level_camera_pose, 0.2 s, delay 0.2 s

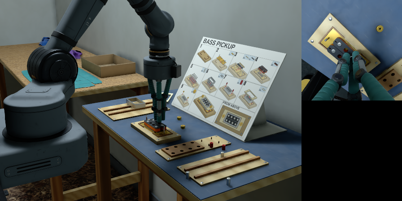R 25 437 1174, 0 100 0, 89 0 45, 8. Base. Camera 493, 0 31 95, 100 1 0
R506609544500600500589500545008 B500500500

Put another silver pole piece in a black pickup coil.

R506611544500600500589500545000
